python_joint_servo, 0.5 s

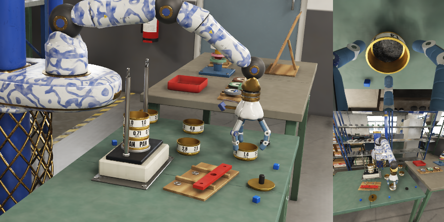R joints -6 73 8 55 -10 52 -45, 660 101 789, 0 -1 -100, 50 86 -1, 87, tips 0 -51 147, 45 26 147, -45 26 147. Torso joints 590. Base. Camera 903 -1625 1384, -28 92 -28, 95 30 4
arm.servo_j([-0.103, 1.282, 0.142, 0.965, -0.180, 0.908, -0.789])
arm.gripper.move(0.087)
arm.move_thumb(0.000, -0.051, 0.147)
arm.move_index(0.045, 0.026, 0.147)
arm.move_middle(-0.045, 0.026, 0.147)
torso.move(0.590)
base.move(0.000, 0.000, 0.000)

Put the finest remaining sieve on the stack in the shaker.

arm.servo_j([-0.105, 1.315, 0.141, 0.944, -0.181, 0.895, -0.789])
arm.gripper.move(0.061)
arm.move_thumb(0.000, -0.043, 0.147)
arm.move_index(0.038, 0.022, 0.147)
arm.move_middle(-0.037, 0.021, 0.147)
